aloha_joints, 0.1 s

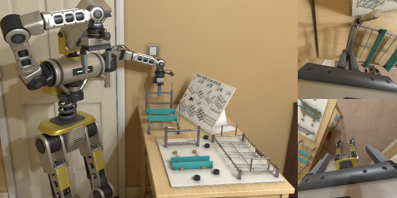R joints 146 31 -105 101 -41 97 -113, 326 -102 476, 0 0 -100, 0 -100 0, 110. L joints 88 129 -105 80 -85 75 -8, 45 688 130, 0 -1 -100, 67 -75 1, 9. Torso joints 461. Base. Camera 1251 -917 742, -60 74 -31, 78 63 1
[1.538, 2.248, -1.827, 1.398, -1.491, 1.301, -0.136, 0.08, 2.553, 0.535, -1.831, 1.756, -0.709, 1.700, -1.976, 1.00, 0.461, 0.000, 0.000, 0.000]

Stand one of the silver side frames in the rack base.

[1.540, 2.248, -1.830, 1.394, -1.491, 1.299, -0.141, 0.44, 2.554, 0.534, -1.831, 1.756, -0.708, 1.701, -1.976, 1.00, 0.461, 0.000, 0.000, 0.000]
